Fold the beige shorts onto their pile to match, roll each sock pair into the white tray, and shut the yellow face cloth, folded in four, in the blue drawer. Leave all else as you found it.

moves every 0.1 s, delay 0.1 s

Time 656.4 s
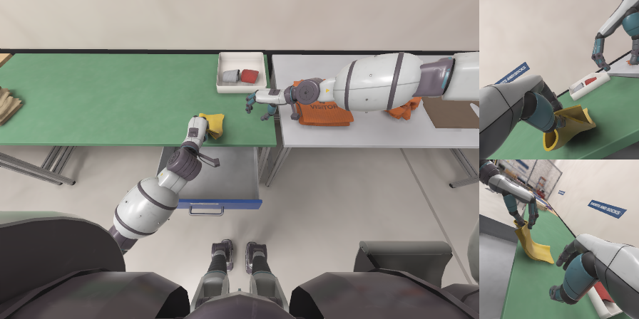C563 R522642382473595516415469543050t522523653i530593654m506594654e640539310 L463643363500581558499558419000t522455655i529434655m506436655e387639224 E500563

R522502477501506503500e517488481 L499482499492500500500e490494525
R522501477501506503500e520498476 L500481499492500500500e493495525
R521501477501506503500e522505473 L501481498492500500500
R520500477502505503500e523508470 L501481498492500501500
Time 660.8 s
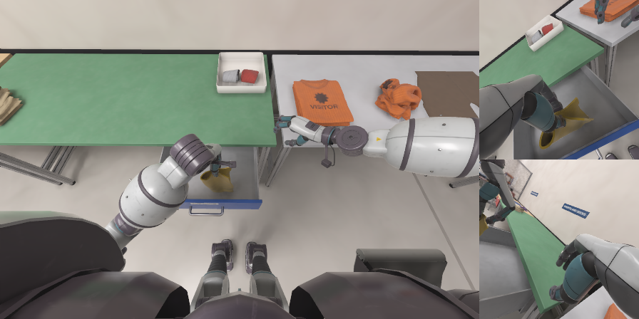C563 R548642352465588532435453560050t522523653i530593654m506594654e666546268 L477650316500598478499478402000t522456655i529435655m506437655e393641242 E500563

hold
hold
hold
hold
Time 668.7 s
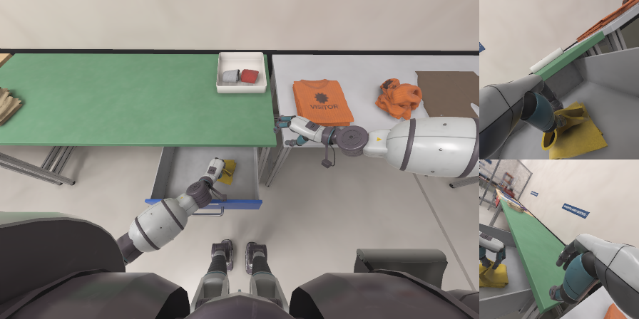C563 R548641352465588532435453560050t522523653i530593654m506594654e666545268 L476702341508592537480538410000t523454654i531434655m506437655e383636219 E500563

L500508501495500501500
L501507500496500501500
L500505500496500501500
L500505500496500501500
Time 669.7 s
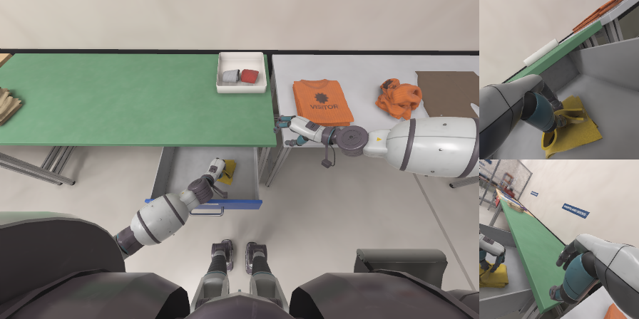C563 R548641351465588532435453560050t522523653i530593654m506594654e666545268 L476706340506596529479529407000t523454654i531434655m506437655e382636225 E500563

L499500498497500501500t499497498i499497499m500493499
L499500498497500501500t499496499i500500499m500497499
L500500498497500501500t499500499i500498499m500495499
L500500498497500500500i500499500m500496500
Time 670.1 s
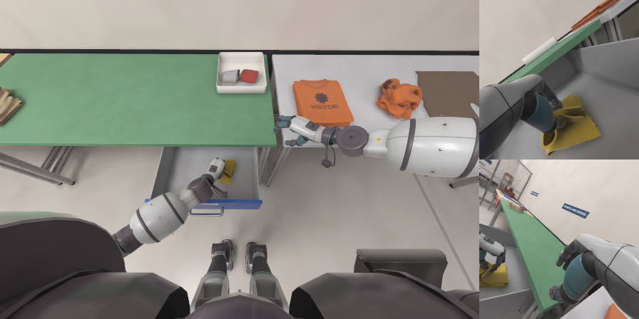C563 R548641351465588532435453560050t522523653i530593654m506594654e666545268 L476706340505597525479526406002t522454653i530431655m506432654e382635227 E500563

L499499498497500500500t499504499i500495500m500492500e495496508
L499499498497500501500t500502500i500497500m501496501
L499499499497500501500t500505500i500495500m500496500
L501500497497500500500t500503500i500498500m500499500
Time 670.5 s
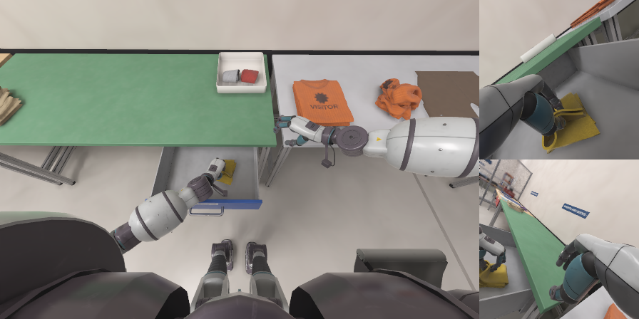C563 R548641352465588532435453560050t522523653i530593654m506594654e666546268 L475706339504598522479522405010t521457653i530427655m506426654e380634230 E500563

L500499498497500500500t500505500i500496500m500496500
L500499498497500501500t500502500i500499500m500499500
L499499499497500501500t500504500i500496500m500496500
L499499499497500501500t500502500i500498500m500499500
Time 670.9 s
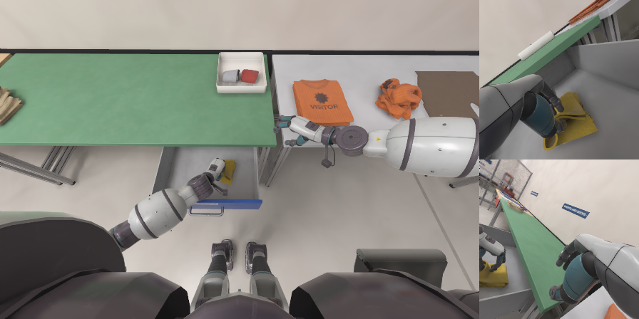C563 R548641352465588532435453560050t522523653i530593654m506594654e666546268 L475706338504598517479518404018t521461653i530423655m506423654e379634231 E500563

L499499498497500501500t500505500i500495500m500495500
L500499498497500500500t500501500i500498500m500498500
L500499498497500500500t501504500i500496500m500496500
L499499498497500501500t501506500i500494500m500494500
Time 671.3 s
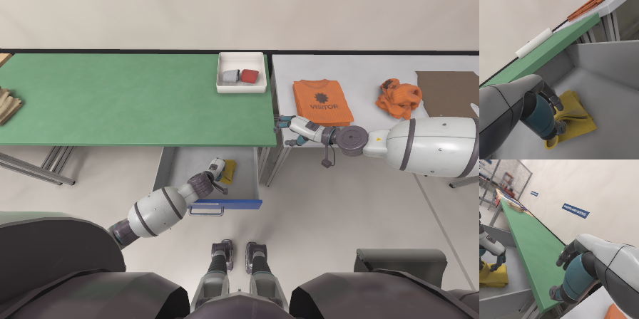C563 R548641352465588532435453560050t522523653i530593654m506594654e666546268 L475706337503599513479514403026t521465653i530419655m506419654e379633233 E500563

Lt500510500i500491500m500491500
Lt500510500i500491500m500490500
Lm500494500
Li500497500m500497500
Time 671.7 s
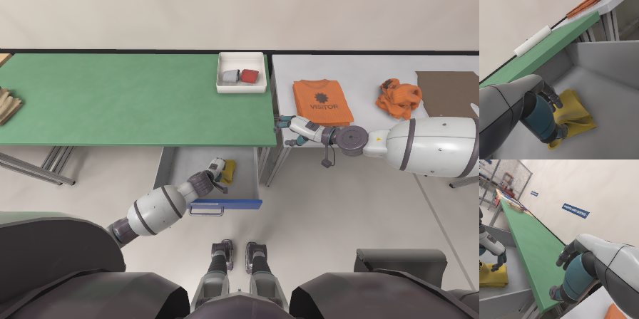C563 R548641352465588532435453560050t522523653i530593654m506594654e666546268 L475705336502599511479511403044t521474653i530410655m506410654e378633234 E500563

hold
hold
L499498494t500501500i500499500m500499500
L498496489t500500501m500499500
L497493487t500500501m500501500
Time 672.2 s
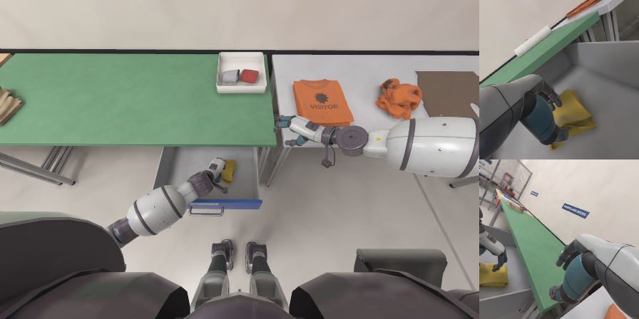C563 R548641352465588532435453560050t522523653i530593654m506594654e666546268 L475705335502599511479511403050t521477653i530407655m506407654e378633233 E500563

L497491489t500499500m500501500
L499487492499500500500
L499484494
L499480496e491492504
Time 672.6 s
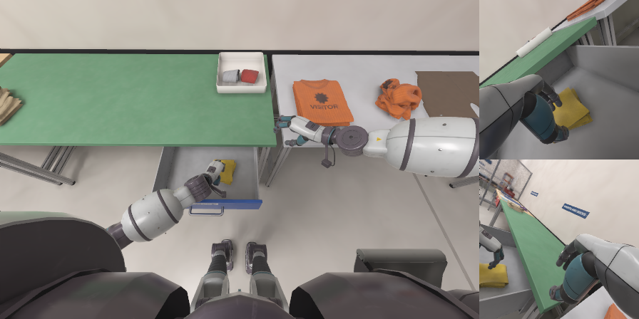C563 R548641352465588532435453560050t522523653i530593654m506594654e666546268 L474701331502599510479511403050t521477653i530406655m506407654e375631231 E500563

L498479495499500500500t500498500i500502500m500502500e490492505
L498478496499501500500t500496500i500505500m500505500e491492504
L497480495t500496500m500504500e491492501
L494478497501501500500i500502500m500501500e488489501
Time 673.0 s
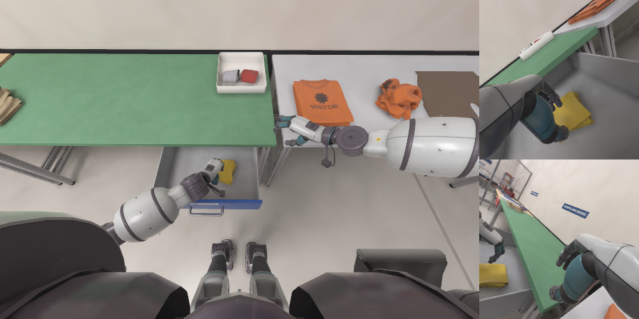C563 R548642351465588532435453560050t522523653i530593654m506594654e666546268 L473693328502600509478510403046t521475653i530409655m506409654e372628231 E500563

L492478496501502500500t500491498i500505499m500502499
L490478497501502500500t500499500i500501500m500501500
L488477498502501499500
L486480497501501499500
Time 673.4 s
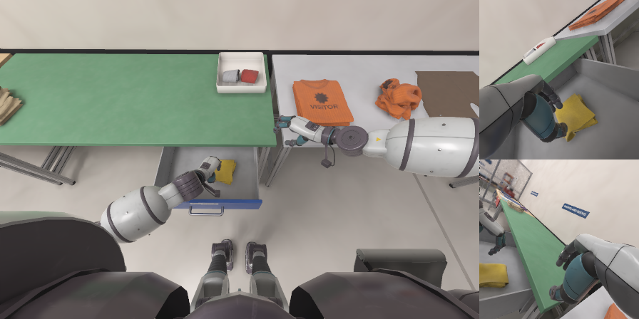C563 R548642352465588532435453560050t522523653i530593654m506594654e666546268 L470683327503599511476511404036t522469652i530413654m506412654e366623232 E500563

L486481496501502500500t500499500i500501500m500501500
L486483496501502500500t500495500i500505500m500505500
L486486495502502500500
L485488495502502499500t500496500i500505500m500505500
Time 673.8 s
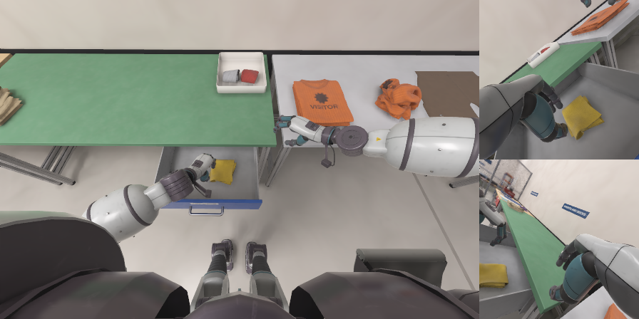C563 R548641352465588532435453560050t522523653i530593654m506594654e666546268 L464675326503599513474513404036t521470653i530414654m506414654e358615231 E500563

L485490495502502499500i500501500m500501500
L485491494503502499500t500493498i500504499m500502499
L485492492503502499500t500499500i500501500m500501500
L484493492503502499500t500496499i500503499m500502499
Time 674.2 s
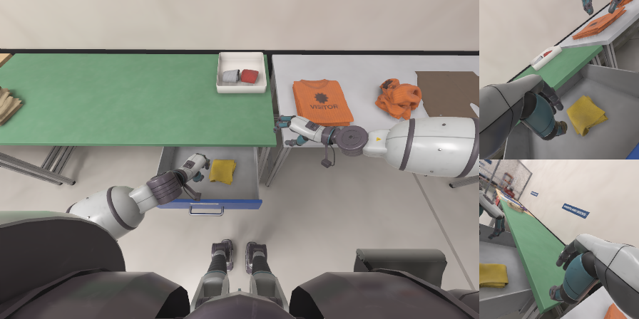C563 R548642352465588532435453560050t522523653i530593654m506594654e666546268 L458671324505599516471517406026t522465653i530419654m506418654e351606228 E500563

L485493492502502499500t500503501i500499501m500500501
L485494492502502499500t500498500i500501500m500501500e484474495
L485495492502501499500t501492498i500505499m500502499e485474495
L485497492502501500500t500501500i500499500m500501500
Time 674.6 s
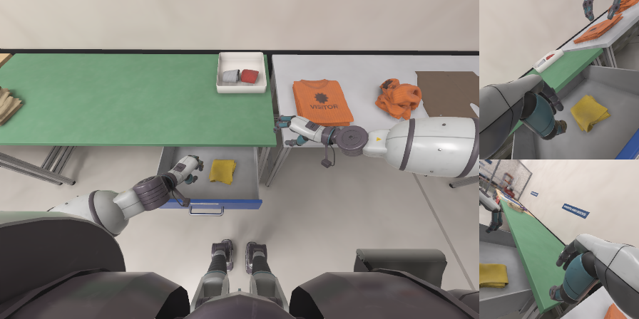C563 R548641352465588532435453560050t522523653i530593654m506594654e666546268 L452667321507598520469521407024t522464653i530420654m506419654e344596224 E500563

L486496493503502500500i500498501m500499501
L486499493i500497501
L487499493502501499500
L489499494
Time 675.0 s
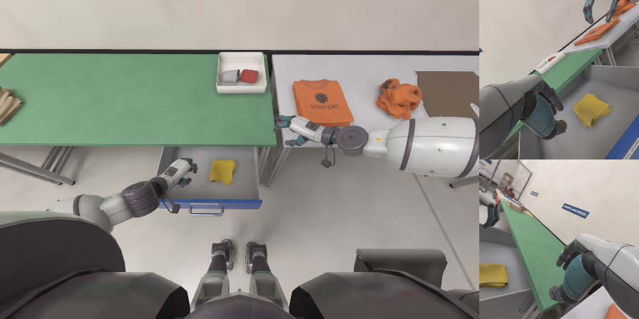C563 R548641352465588532435453560050t522523653i530593654m506594654e666546268 L446666318508597523467524409024t522464653i530419655m506419655e339586222 E500563

L491500494501501499500
L494500497
hold
hold
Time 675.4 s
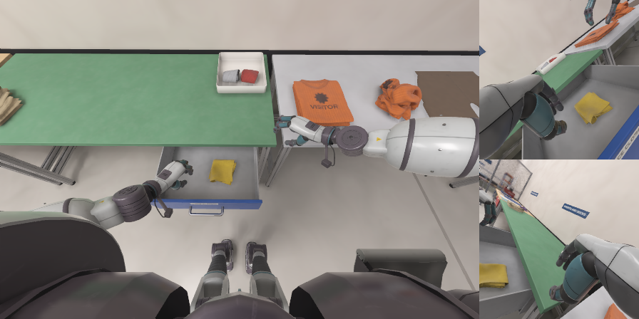C563 R548641352465588532435453560050t522523653i530593654m506594654e666546268 L442666315509597524466526410025t521464653i530420655m506419655e337580220 E500563

hold
L497500494501500500500t500497501i500504500m500504500
L495500488501501500500t500496501i500505500m500506500
L493501484501501500500t500495500i500505500
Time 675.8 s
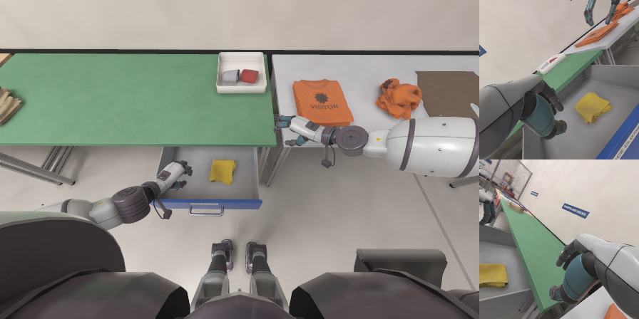C563 R548641352465588532435453560050t522523653i530593654m506594654e666546268 L441666314509596525466527410021t522463653i530422655m506421655e337579219 E500563

L492501483502501499500m500501499
L491501481502501499500t500491498i500506499m500503499
L490501480502501499500t500499500i500501500m500501500
L490501480502501499500t500495499i500504499m500503500
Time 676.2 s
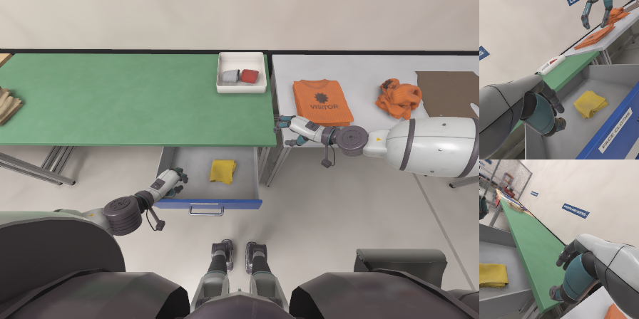C563 R548641352465588532435453560050t522523653i530593654m506594654e666546268 L438666307511596527465529411009t522456653i530428654m506426654e334572215 E500563

L490502479502501500500t500503500i500498500m500500501e494478497
L490503479502502500500t500502500
L491503479502502499500t500501501i500500501m500501500
L491503478502501499500t500498501i500504501m500505500
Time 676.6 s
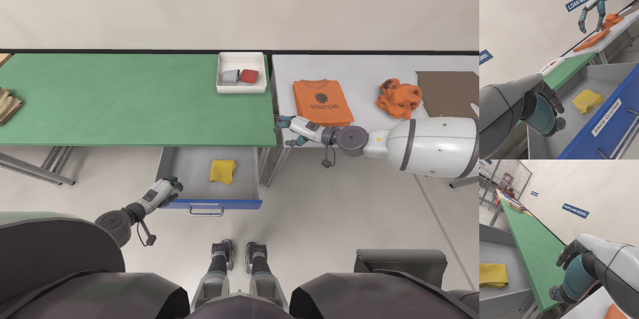C563 R548641351465588532435453560050t522523653i530593654m506594654e666546268 L434667298513595530463532413011t522457653i530426654m506426655e332562213 E500563

L491504478503501499500t500496501i500505500m500506500
L491508478503501499500t500495500i500507500m500506500
L491512477503501499500t500495500i500506500m500505500e501496491
L491516477503501499500i500503500m500501500
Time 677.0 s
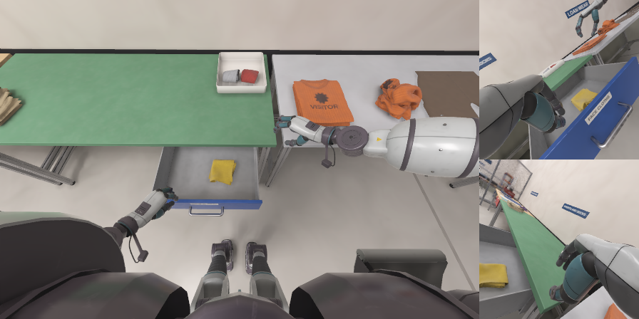C563 R548641351465588532435453560050t522523653i530593654m506594654e666546268 L430669289515593534462537415000t522453653i530433655m506433655e331556212 E500563

L492518478504502498500t500494498i500504498m500503499
L493522481503502498500t501488496i499509497m500505498
L494522486503501498500t502482493i499513495m500507497
L496522492503500499500t501489497i499509497m500503499
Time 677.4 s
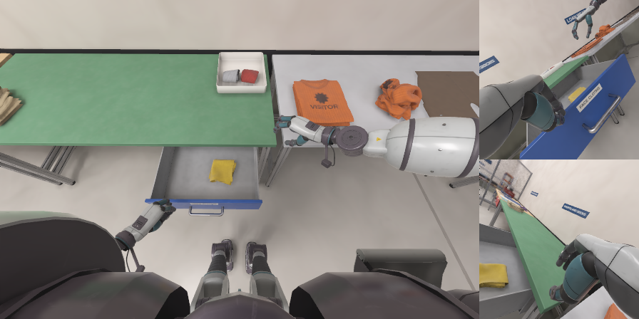C563 R548641352465588532435453560050t522523653i530593654m506594654e666546268 L427677281518591538461542418000t521449653i530435655m506437654e333558204 E500563

L498522496503501499500t501498499i500503498m500499500
L500522499502501499500t501499500i500501499
L500522500502500499500
L500521501502500499500t500498499
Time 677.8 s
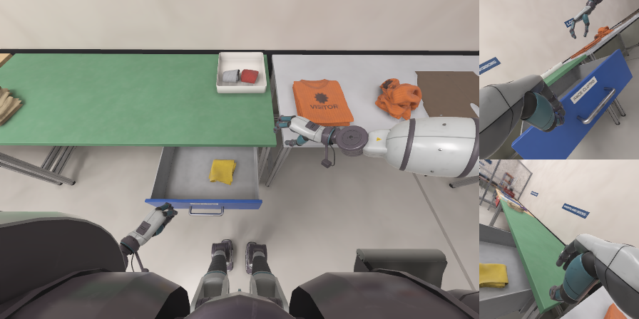C563 R548641352465588532435453560050t522523653i530593654m506594654e666546268 L427686279520589542461546420000t521449653i530435655m506437654e337567195 E500563

L500521501502500499500
L500521502502500499500
L500520502501500499500
L500517503501500499500
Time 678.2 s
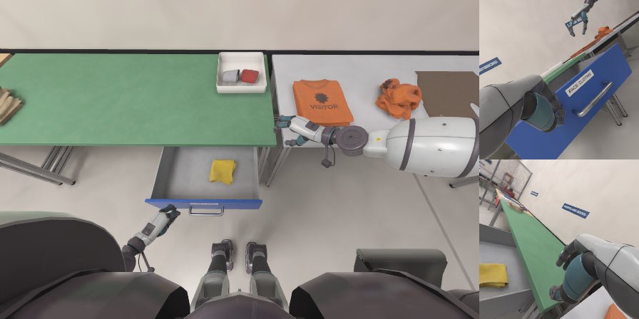C563 R548641352465588532435453560050t522523653i530593654m506594654e666546268 L427695280521587545462549422000t521449652i530434655m506437654e341576191 E500563

L500515503501500499500
L499509505
L499503506
L500500507
